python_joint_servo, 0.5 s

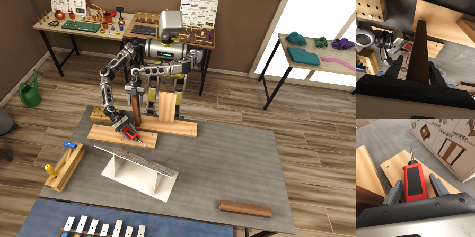R joints 59 37 -73 62 127 -38 109, 621 -139 800, 43 75 -50, 86 -50 0, 66. L joints 107 -11 -97 62 88 -82 73, 514 -121 991, 37 0 -93, 0 100 -1, 60. Torso joints 346. Base. Camera 1331 178 1921, -63 -2 -78, -12 99 8
right.servo_j([1.038, 0.648, -1.274, 1.075, 2.219, -0.659, 1.896])
right.gripper.move(0.066)
left.servo_j([1.864, -0.188, -1.686, 1.079, 1.539, -1.438, 1.281])
left.gripper.move(0.060)
torso.move(0.346)
base.move(0.000, 0.000, 0.000)

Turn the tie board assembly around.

right.servo_j([1.135, 0.722, -1.326, 1.186, 2.156, -0.685, 2.037])
left.servo_j([1.990, -0.225, -1.598, 0.931, 1.625, -1.559, 1.160])
torso.move(0.344)
